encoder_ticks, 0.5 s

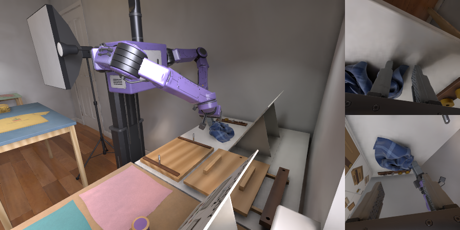R joints 91 29 61 93 -19 -35 -73, 465 48 943, -12 77 -62, -99 -16 0, 70. L joints 108 66 19 123 -135 -45 102, 370 331 799, 29 3 -96, -8 100 0, 36. Torso joints 831. Base. Camera 721 -742 1239, -50 80 -32, 85 52 -3
3082,2375,2737,3105,1831,1648,1212,70,3278,2801,2261,3447,514,1533,3213,36,831,0,0,2048

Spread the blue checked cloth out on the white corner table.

3082,2375,2737,3105,1831,1648,1212,70,3278,2800,2259,3447,512,1535,3209,0,831,0,0,2048
